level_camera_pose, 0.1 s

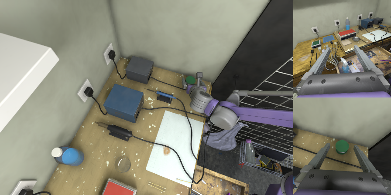R 237 693 466, 11 58 81, 99 1 -13, 80. L 226 512 -479, -75 28 59, 63 4 78, 80. Camera 1564, 0 89 47, 100 1 0
R559673366511558581599501487080 L556628130425528559563504578080

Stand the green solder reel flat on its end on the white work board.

R560674367511559580599500486080
